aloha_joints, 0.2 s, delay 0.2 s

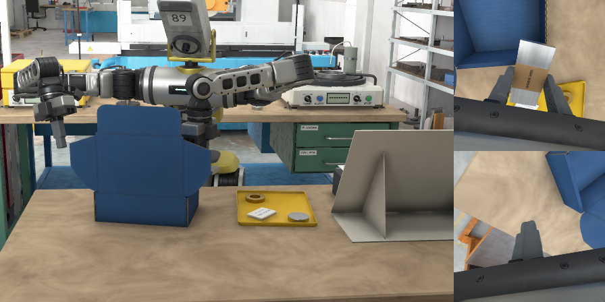R joints 91 68 -74 107 -82 85 -120, 454 -278 1013, 25 25 -93, 29 90 32, 0. L joints 112 27 -107 93 -70 83 -46, 458 100 976, -1 0 -100, -96 29 1, 45. Torso joints 363. Base. Camera 1992 365 1433, -96 -12 -26, -13 99 2
[1.960, 0.477, -1.875, 1.624, -1.228, 1.447, -0.796, 0.41, 1.590, 1.195, -1.287, 1.876, -1.440, 1.490, -2.098, 0.00, 0.363, 0.000, 0.000, 0.000]

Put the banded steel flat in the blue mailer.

[1.900, 0.193, -1.893, 1.380, -1.200, 1.391, -0.477, 0.30, 1.591, 1.194, -1.286, 1.877, -1.439, 1.491, -2.097, 0.00, 0.363, 0.000, 0.000, 0.000]
